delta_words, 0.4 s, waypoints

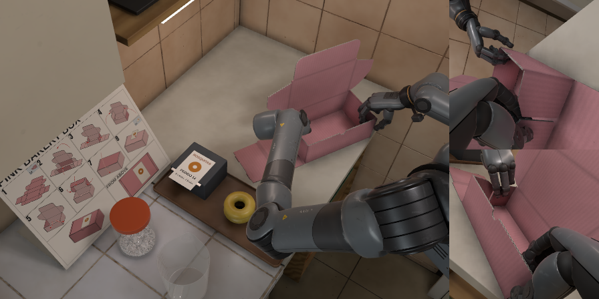R 452 1041 943, -8 100 0, -86 -7 50, 24, tips 17 27 124, 25 67 125, 6 69 126, -13 41 69. L 207 1050 914, -9 84 54, -96 7 -26, 0, tips 16 -41 122, 24 -55 124, 6 -53 124, -14 -43 57. Base. Camera 1995, 0 78 63, 100 -1 0

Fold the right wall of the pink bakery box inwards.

R left 2 down 10 near 1 tipnear 1 ccw 1 tipright 1 close 16t500500500i500499500m500489496r500502501 L down 4 away 1 tipaway 0t505473487i499516493m500513493r500500500 B500500500
